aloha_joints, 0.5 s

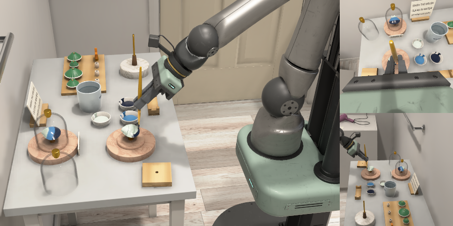R joints 0 -17 13 137 -24 18 36, 444 65 132, 69 -2 -72, -4 -100 0, 8. Torso joints 320. Camera 514 1023 777, -12 -81 -58, -99 14 1
[0.006, -0.290, 0.233, 2.391, -0.417, 0.315, 0.634, 0.08, 0.320]

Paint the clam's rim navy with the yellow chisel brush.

[-0.009, -0.270, 0.167, 2.381, -0.404, 0.294, 0.571, 0.00, 0.320]
